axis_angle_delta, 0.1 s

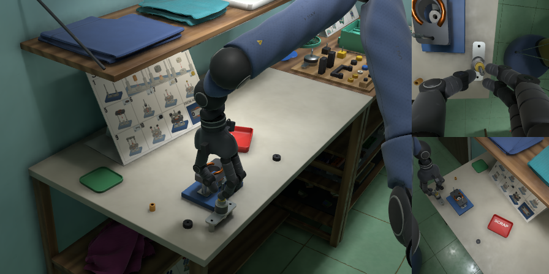R 485 -467 114, -12 1 -99, -78 61 10, 13, tips 0 -19 176, 15 18 178, -15 15 177. Base. Camera 592 629 904, -5 -86 -50, -100 4 3

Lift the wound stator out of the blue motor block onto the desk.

position: 0.0 0.0 0.0; gripper: 1.4; thumb: 0.0 0.0 0.1; middle: 0.0 0.3 0.1
base: 0.0 0.0 0.0
